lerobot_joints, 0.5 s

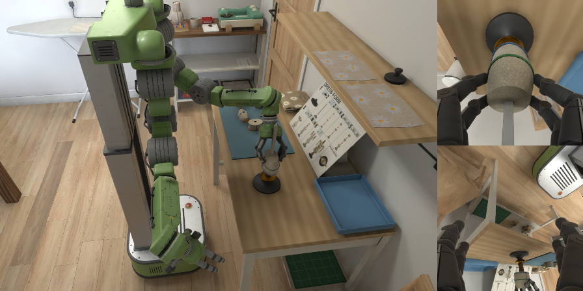R joints 89 -5 82 13 147 143 -91, 177 -568 121, 36 37 -86, -64 76 6, 126, tips 18 -74 147, 18 74 147, -18 74 147, -18 -74 147. L joints -35 18 40 49 58 -109 -108, 507 -214 160, 1 -47 -88, 100 -1 1, 59, tips 19 38 146, 18 -37 146, -18 -35 146, -18 35 146. Torso joints 763. Base. Camera 154 -1090 1049, 11 74 -67, 99 -14 1
{"right_j1.pos": 89.2, "right_j2.pos": -5.3, "right_j3.pos": 81.9, "right_j4.pos": 12.6, "right_j5.pos": 146.5, "right_j6.pos": 143.3, "right_j7.pos": -90.8, "right_grip.pos": 100, "right_thumb_x.pos": 18.4, "right_thumb_y.pos": -73.8, "right_thumb_z.pos": 146.7, "right_index_x.pos": 18.4, "right_index_y.pos": 73.7, "right_index_z.pos": 146.7, "right_middle_x.pos": -18.4, "right_middle_y.pos": 73.7, "right_middle_z.pos": 146.7, "right_ring_x.pos": -18.4, "right_ring_y.pos": -73.7, "right_ring_z.pos": 146.7, "left_j1.pos": -34.5, "left_j2.pos": 17.6, "left_j3.pos": 40.2, "left_j4.pos": 48.8, "left_j5.pos": 57.5, "left_j6.pos": -108.7, "left_j7.pos": -107.8, "left_grip.pos": 47, "left_thumb_x.pos": 18.6, "left_thumb_y.pos": 38.0, "left_thumb_z.pos": 146.3, "left_index_x.pos": 18.4, "left_index_y.pos": -37.1, "left_index_z.pos": 146.2, "left_middle_x.pos": -18.4, "left_middle_y.pos": -34.9, "left_middle_z.pos": 146.4, "left_ring_x.pos": -18.4, "left_ring_y.pos": 34.5, "left_ring_z.pos": 146.4, "t1.pos": 763.4, "forward.pos": 0.0, "left.pos": 0.0, "turn_left.pos": 0.0}

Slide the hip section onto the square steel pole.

{"right_j1.pos": 89.2, "right_j2.pos": -5.3, "right_j3.pos": 81.9, "right_j4.pos": 12.6, "right_j5.pos": 146.5, "right_j6.pos": 143.3, "right_j7.pos": -90.8, "right_grip.pos": 100, "right_thumb_x.pos": 18.4, "right_thumb_y.pos": -73.8, "right_thumb_z.pos": 146.7, "right_index_x.pos": 18.4, "right_index_y.pos": 73.6, "right_index_z.pos": 146.7, "right_middle_x.pos": -18.4, "right_middle_y.pos": 73.6, "right_middle_z.pos": 146.7, "right_ring_x.pos": -18.4, "right_ring_y.pos": -73.6, "right_ring_z.pos": 146.7, "left_j1.pos": -34.5, "left_j2.pos": 17.6, "left_j3.pos": 40.2, "left_j4.pos": 48.8, "left_j5.pos": 57.5, "left_j6.pos": -108.7, "left_j7.pos": -107.8, "left_grip.pos": 62, "left_thumb_x.pos": 18.6, "left_thumb_y.pos": 48.8, "left_thumb_z.pos": 146.4, "left_index_x.pos": 18.4, "left_index_y.pos": -48.5, "left_index_z.pos": 146.3, "left_middle_x.pos": -18.4, "left_middle_y.pos": -48.3, "left_middle_z.pos": 146.5, "left_ring_x.pos": -18.4, "left_ring_y.pos": 48.1, "left_ring_z.pos": 146.5, "t1.pos": 763.3, "forward.pos": -0.1, "left.pos": 0.1, "turn_left.pos": 0.0}
